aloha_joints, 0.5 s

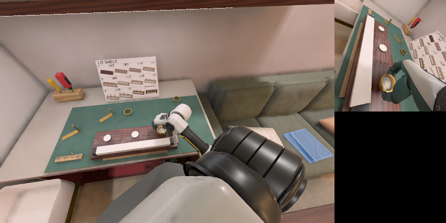R joints -14 21 128 31 -76 -16, 352 -240 79, 0 -1 -100, 87 50 0, 51, tips 15 12 124, 24 78 125, 6 78 125, -10 43 56, -22 42 51. Torso joints 416. Base. Head -38 52. Camera 52 -51 711, 48 -38 -79, -61 -79 0
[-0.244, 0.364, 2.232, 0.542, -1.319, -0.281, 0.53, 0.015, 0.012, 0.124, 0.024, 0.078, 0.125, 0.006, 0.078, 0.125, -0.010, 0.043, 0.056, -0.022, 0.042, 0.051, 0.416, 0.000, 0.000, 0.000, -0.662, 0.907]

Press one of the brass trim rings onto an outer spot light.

[-0.242, 0.325, 2.199, 0.509, -1.305, -0.324, 0.38, 0.016, 0.024, 0.123, 0.023, 0.072, 0.124, 0.006, 0.071, 0.124, -0.010, 0.043, 0.056, -0.022, 0.042, 0.051, 0.416, 0.000, 0.000, 0.000, -0.660, 0.907]
